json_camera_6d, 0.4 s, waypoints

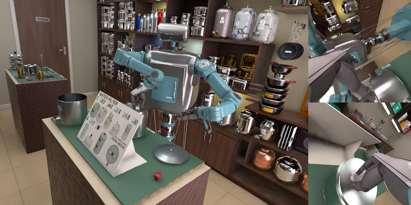R -105 23 1196, -8 93 35, -100 -7 -3, 16, tips 15 20 125, 16 57 126, 7 44 64. L 153 74 1125, -90 19 40, -34 26 -90, 71, tips 16 12 123, 15 -105 124, 6 -44 74. Base. Camera 632, 7 -94 -34
{"right": {"position": [-0.105, 0.023, 1.196], "rotation": [-0.002, 0.348, -0.938, -0.997, -0.075, -0.025], "gripper": 0.016, "thumb": [0.015, 0.020, 0.125], "index": [0.016, 0.057, 0.126], "middle": [0.007, 0.044, 0.064]}, "left": {"position": [0.153, 0.074, 1.125], "rotation": [0.272, 0.946, 0.174, -0.343, 0.264, -0.901], "gripper": 0.071, "thumb": [0.016, 0.012, 0.123], "index": [0.015, -0.105, 0.124], "middle": [0.006, -0.044, 0.074]}, "base": [0.000, 0.000, 0.000]}

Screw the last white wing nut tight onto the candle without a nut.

{"right": {"position": [-0.093, 0.018, 1.213], "rotation": [0.358, 0.334, -0.872, -0.931, 0.056, -0.361], "gripper": 0.044, "thumb": [0.015, 0.004, 0.124], "index": [0.015, 0.087, 0.124], "middle": [0.007, 0.043, 0.071]}, "left": {"position": [0.153, 0.074, 1.126], "rotation": [0.272, 0.946, 0.174, -0.343, 0.265, -0.901], "gripper": 0.071, "thumb": [0.015, 0.011, 0.123], "index": [0.015, -0.105, 0.124], "middle": [0.006, -0.044, 0.074]}, "base": [0.000, 0.000, 0.000]}
